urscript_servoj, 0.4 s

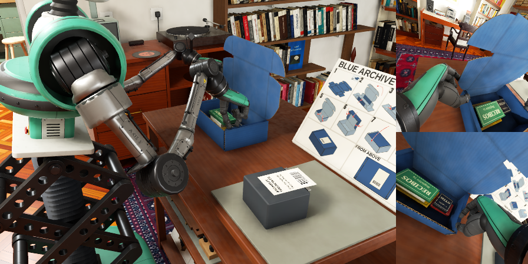R joints 33 24 -31 123 11 -97 39, 501 -115 820, 1 0 -100, 100 -1 1, 4, tips 15 33 124, 16 60 125, 7 44 72, -10 40 64, -21 40 58. L joints 34 13 7 90 61 -73 16, 614 161 857, 0 -84 -55, -100 1 -1, 18, tips 16 -23 124, 15 -70 125, 6 -44 74, -10 -40 66, -21 -39 60. Torso joints 181. Base. Camera -4 -962 1298, 37 81 -46, 91 -42 -2
servoj([0.5793, 0.4193, -0.5341, 2.1430, 0.1948, -1.6879, 0.6723]) # right
rq_move(244) # right
set_thumb([0.015, 0.033, 0.124]) # right
set_index([0.016, 0.060, 0.125]) # right
set_middle([0.007, 0.044, 0.072]) # right
set_ring([-0.010, 0.040, 0.064]) # right
set_little([-0.021, 0.040, 0.058]) # right
servoj([0.5968, 0.2230, 0.1177, 1.5781, 1.0637, -1.2797, 0.2826]) # left
rq_move(206) # left
set_thumb([0.016, -0.023, 0.124]) # left
set_index([0.015, -0.070, 0.125]) # left
set_middle([0.006, -0.044, 0.074]) # left
set_ring([-0.010, -0.040, 0.066]) # left
set_little([-0.021, -0.039, 0.060]) # left
set_torso([0.181])
set_base([0.000, 0.000, 0.0000])

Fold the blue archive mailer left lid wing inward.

servoj([0.5645, 0.4244, -0.5410, 2.1262, 0.1900, -1.6672, 0.6725]) # right
rq_move(248) # right
set_thumb([0.015, 0.034, 0.124]) # right
servoj([0.4191, 0.2201, 0.0652, 1.8617, 0.9251, -1.2079, 0.2789]) # left
rq_move(207) # left
set_thumb([0.015, -0.024, 0.124]) # left
set_middle([0.006, -0.044, 0.073]) # left
set_ring([-0.010, -0.040, 0.065]) # left
set_base([0.000, 0.000, -0.0001])
